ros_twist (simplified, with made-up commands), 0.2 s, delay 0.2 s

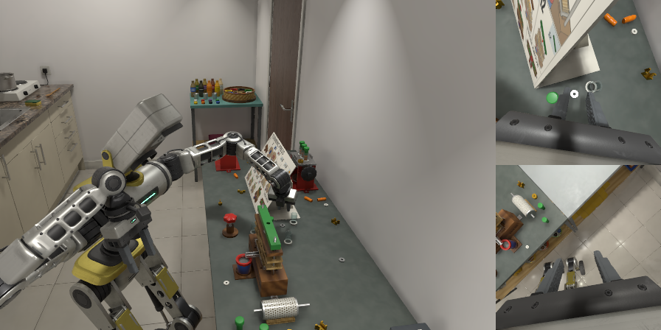R 295 -270 333, 29 0 -96, 0 -100 0, 57. L 448 454 98, -2 46 -89, 100 4 0, 30. Base. Camera 775 -803 911, -33 84 -43, 93 37 2

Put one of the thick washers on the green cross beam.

right_twist: {linear: {x: 0.000, y: 0.000, z: 0.000}, angular: {x: 0.00, y: 0.00, z: 0.00}}
right_gripper: {position: 0.057}
left_twist: {linear: {x: -0.002, y: 0.000, z: -0.021}, angular: {x: 0.01, y: 0.00, z: -0.01}}
left_gripper: {position: 0.030}
cmd_vel: {linear: {x: 0.000, y: 0.000}, angular: {z: 0.00}}
